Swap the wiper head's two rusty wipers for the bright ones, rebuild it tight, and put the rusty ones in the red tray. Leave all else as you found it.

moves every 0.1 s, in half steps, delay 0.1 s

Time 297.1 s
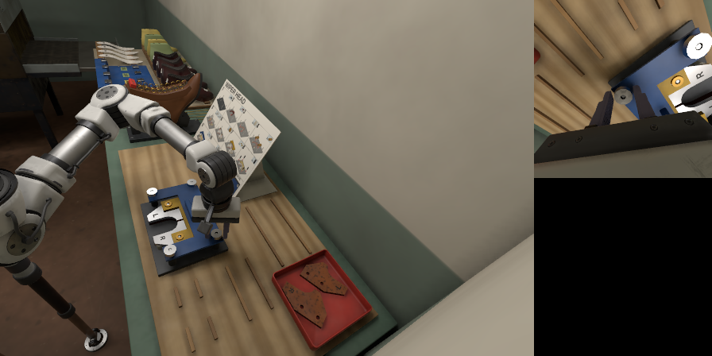C541 R484641347501600500402501482036e410583401

R501500502500380500500e501504502
R500500500500380500500
R499500498499378498500e501506502
R500500500499378498500e498500501
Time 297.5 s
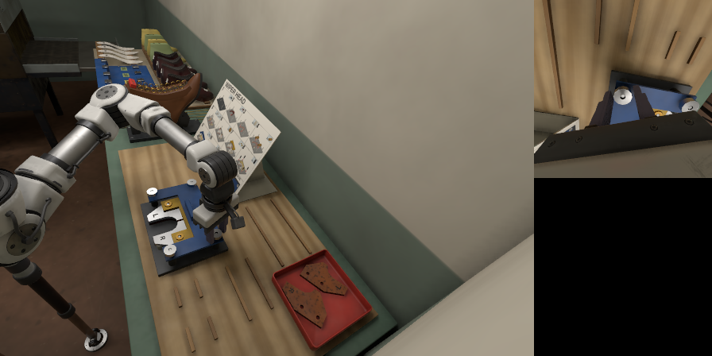C541 R484641347500600500449500414036e410583401

R500500500499378498500e502514504
R501500502500378500500e500500500
R500500500498378501500e500500500
R500500500498378501500e500500500
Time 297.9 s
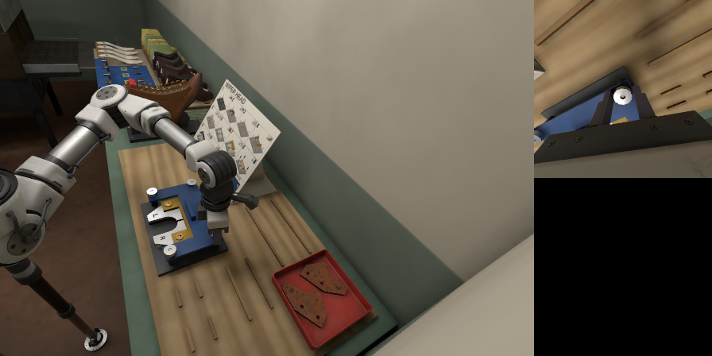C541 R484641348501600500532500405036e410584401

R500500500500378500500e499494498
R500500500500380500500e502500499
R500500500500380500500e499492498
R500500500500386500464e502510504
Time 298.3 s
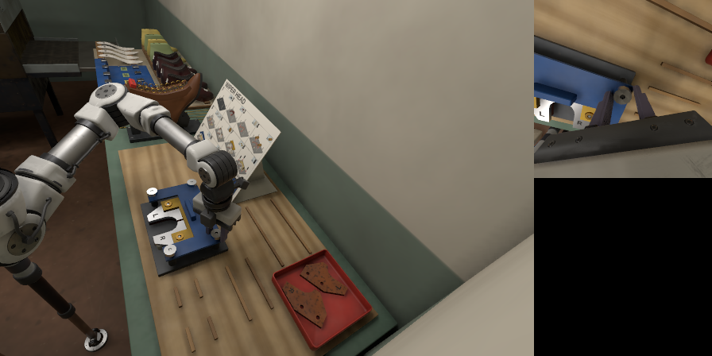C541 R484641348500600500593500462036e410583401

R500500500500422500500
R500500500500466500500e502512504
R500500500500492500500
hold
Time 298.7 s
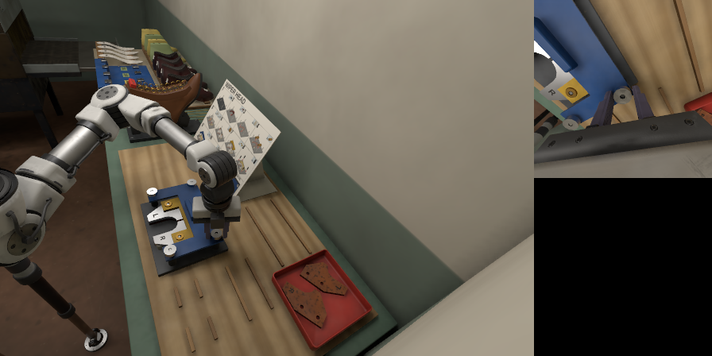C541 R484641348500600500599500517028e411584401

hold
hold
hold
R500500500500550500500
R502500499500600500500
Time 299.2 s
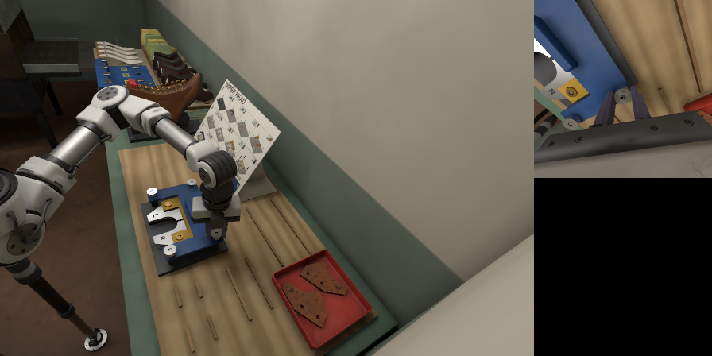C541 R484641348500600500599500515027e411584401

R502500499500626500500
R501500497500626500500e512546510
R501500497500628500500
R501500497500628500500
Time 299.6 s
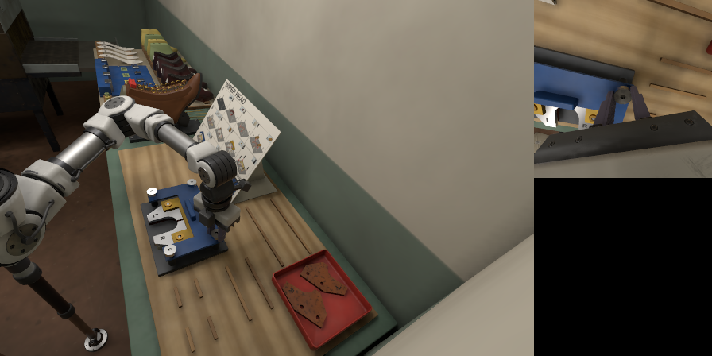C541 R483641348500600500576500435027e412592403

R501500497500628500500
R502500499502628499500e503510501
R502500499502628499500e502502499
R501500497502628499500
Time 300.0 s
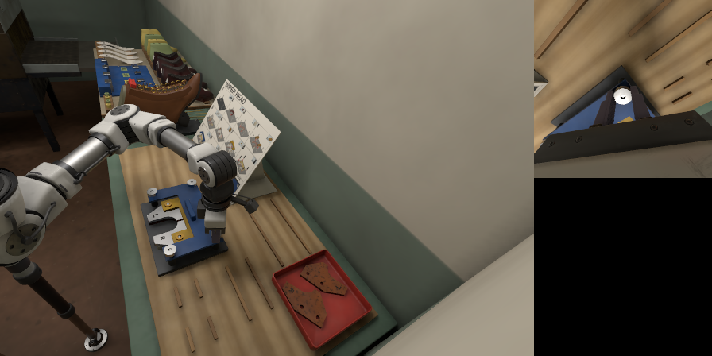C541 R483641348500600500507500400027e414598404

R501500497502628499500e498496501
R501500497502628499500
R501500497502628499500e504500498
R501500497502628499500e499490498
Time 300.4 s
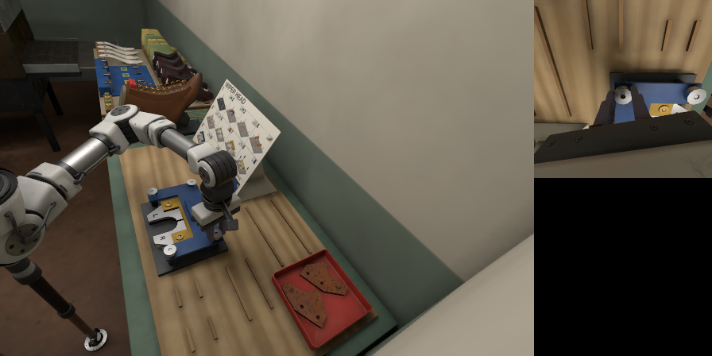C541 R483641348500600499419500441027e414598404

R501500497502628499500
R501500497502626499500e503506501
R501500497502628499500e498496501
R501500497502628499500
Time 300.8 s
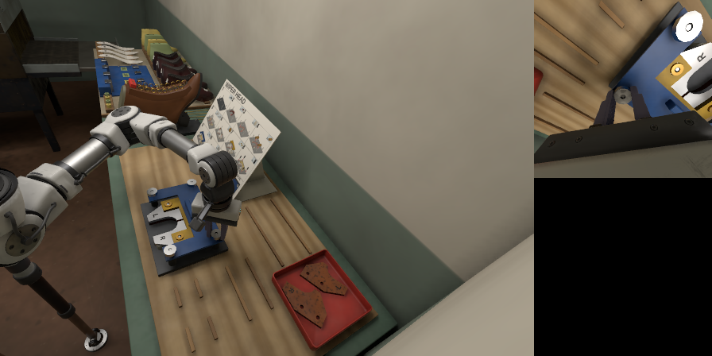C541 R483641348500600500403500526027e414599404

R501500497502628499500e500498500
R501500497500628500500e499492498
R501500497500628500500
R501500497500620500510
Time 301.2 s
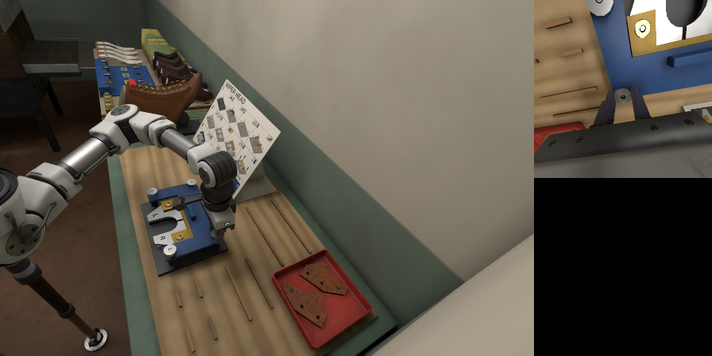C541 R483641348500600500450500587027e414598404

R501500497500580500509
R501500497500528500500
R501500497500462500500
R500500500500410500500
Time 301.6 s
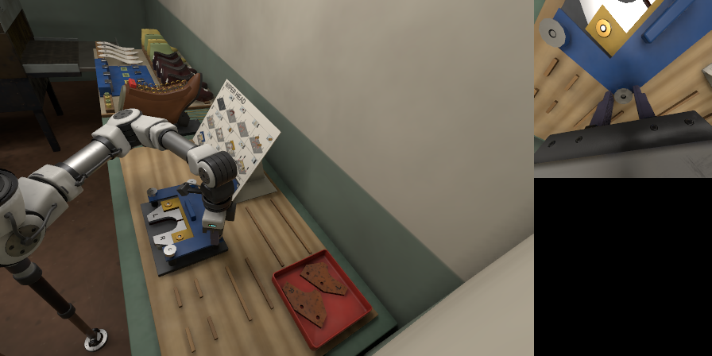C541 R484641347500600500502500600036e415601404

R500500500499382498500
R498500501499378498500
R498500501500378500500
R501500502498378501500
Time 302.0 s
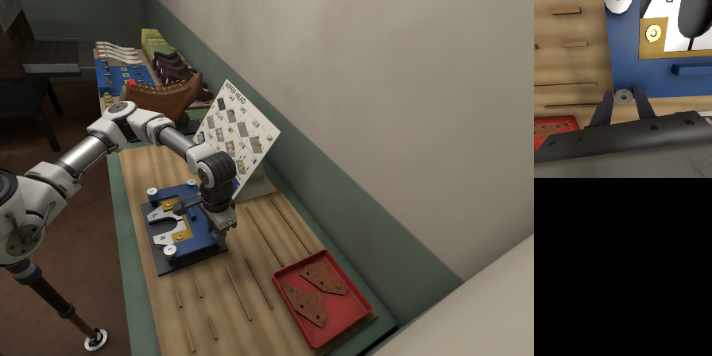C541 R483641348501600500430501571036e413595404

R500500500498378501500e489456492
R500500500500378500500
R500498500500380500500
R500500500499380498500e492470493
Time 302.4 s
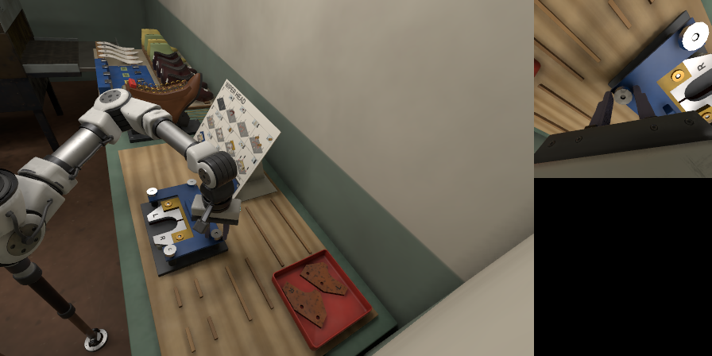C541 R484641347500600500400500493036e411587402

R500500500499378498500e496494500
R500500500499378498500e498502501
R500500500498378501500e501508502
R500500500498378501500e499494498
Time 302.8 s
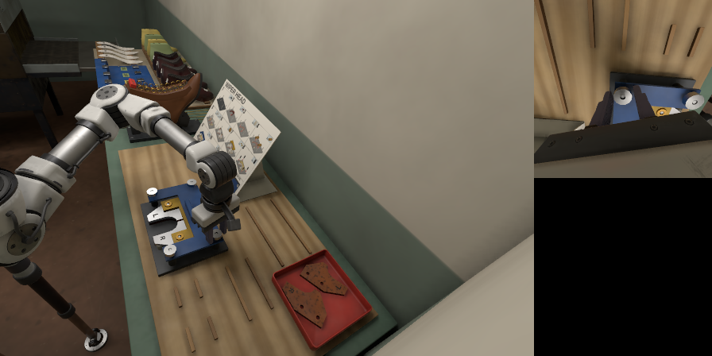C541 R484641347501600500440500420036e410583401

R500500500500378500500e501504502
R500500500500378500500
R500500500500380500500e501506502
R501500502500378500500e498500501
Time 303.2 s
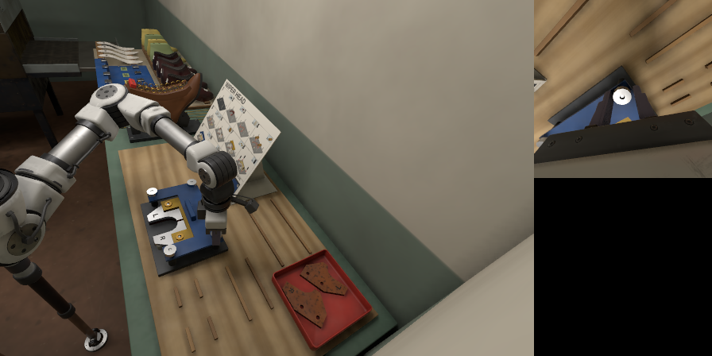C541 R484641347500600500521500402036e410583401

R500500500499378498500e498502501
R500500500500378500500e498498501
R500500500500380500500e499494498
R500500500500386500464e501504502
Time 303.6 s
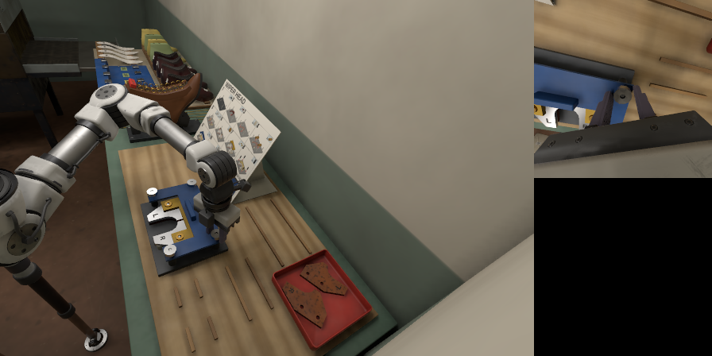C541 R484641347500600500588500452036e410583401

R500500500500424500500
R500500500500466500500
R500500500500492500500
hold
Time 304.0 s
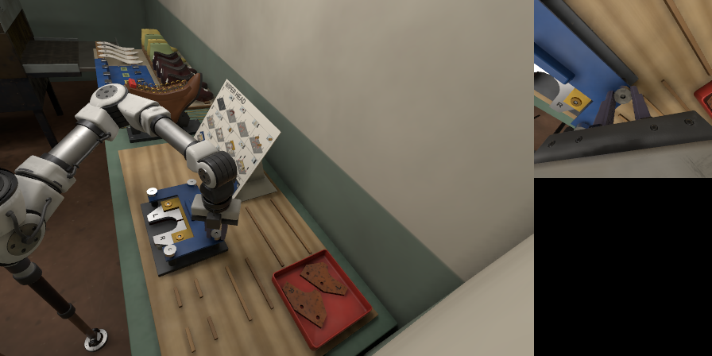C541 R483641348500600500600500495027e410583401

hold
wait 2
R500500500500550500500e505524506
R500500500500598500500
R502500499500622500500
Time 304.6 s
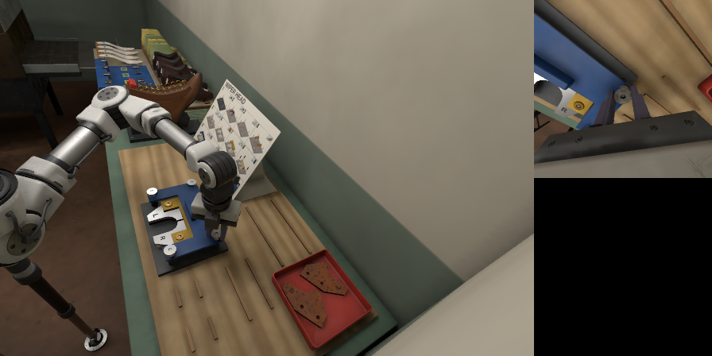C541 R483641348500600500596500474027e411585402

R502500499500624500500
R502500499500626500500e511544508
R502500499500626500500
R502500499502626499500
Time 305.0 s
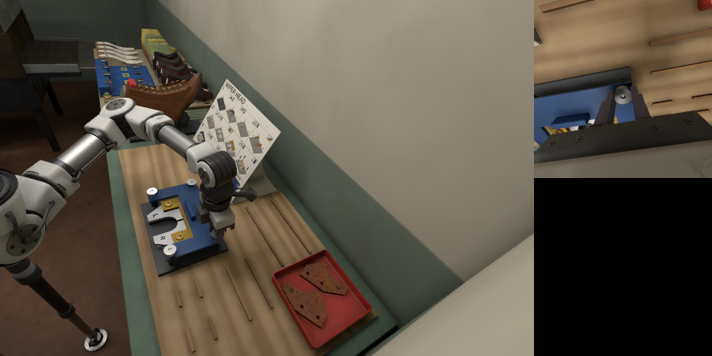C541 R483641348500600500542500409027e412593403

R502500499502626499500
R502500499502626499500e504500498
R502500499502624499500
R502500499502624499500e502498499
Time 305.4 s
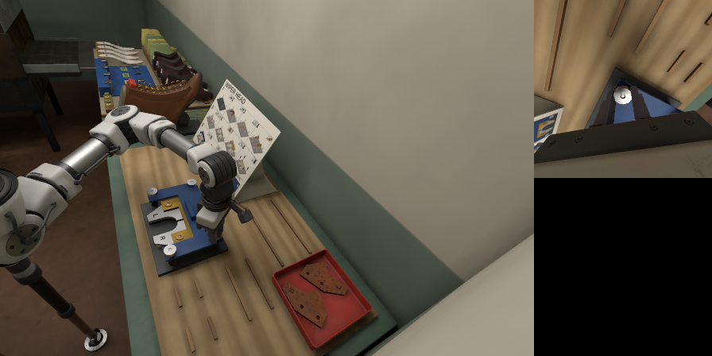C541 R483641348500600499456500410027e414598404

R501500497502626499500e498494501
R501502497502626499500
R501502497502626499500e500498500
R501502497502626499500e499492498
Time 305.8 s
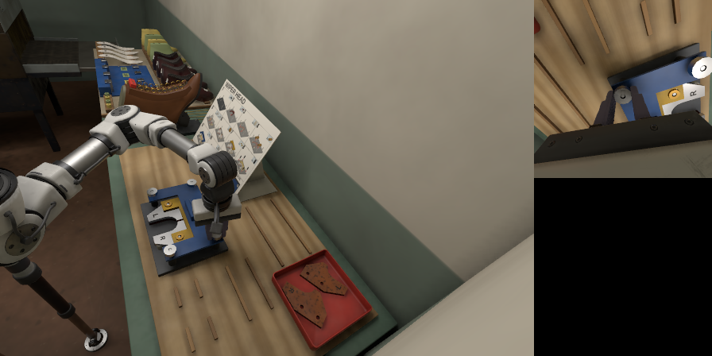C541 R483641348500600500403500476027e414598404

R501502497502626499500
R501502497502626499500e498498501
R501502497500626500500e496496502
R501502497500626500500
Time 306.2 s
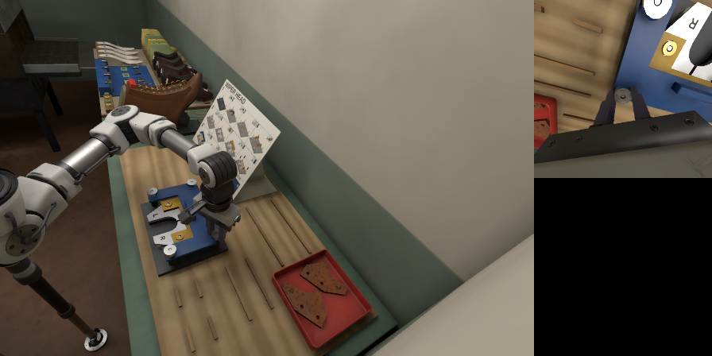C541 R484641348500600500420500560027e414598404

R501502497500626500500e502500499
R501502497500624500500e499492498
R501502497500616500510
R499502498500578500509
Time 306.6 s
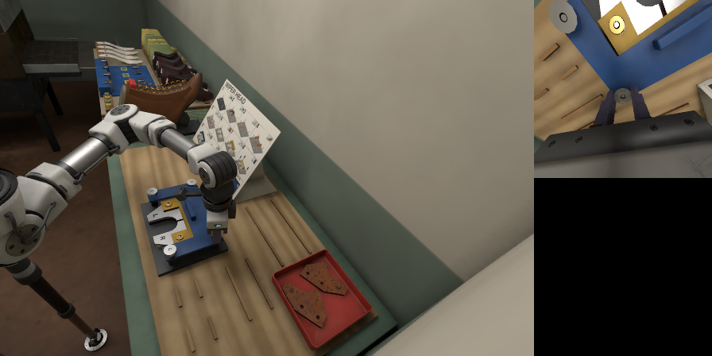C541 R484641348500600500495500600027e414597404

R499500498500528500500
R499500498500462500500
R500500500500410500500
R500500500500384500500
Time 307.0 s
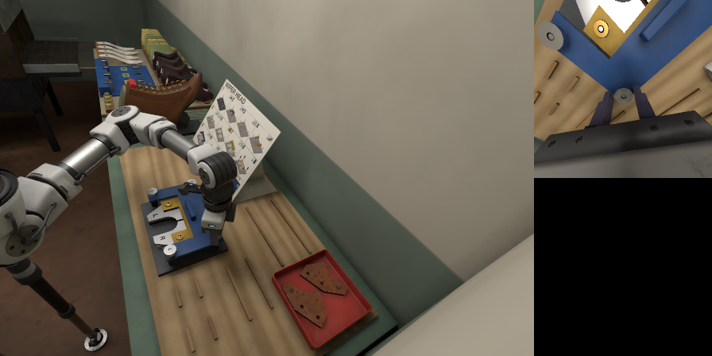C541 R484642347500600500500500600036e414598404

R500500500500378500500
R500500500499378498500
R500500500499378498500
R500500500500378500500
